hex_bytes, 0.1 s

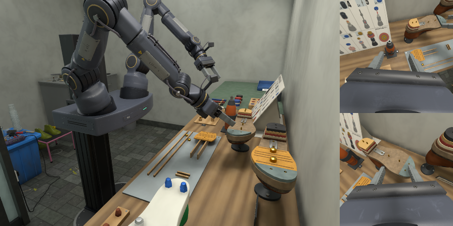R 207 275 712, 78 61 13, 16 0 -99, 64. L 229 182 1078, 47 74 -48, -71 0 -70, 70. Base. Camera 1249, -1 33 94, 100 2 0

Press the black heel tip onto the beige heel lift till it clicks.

7C88587B273981789E6A08008008008008008005C5800800800
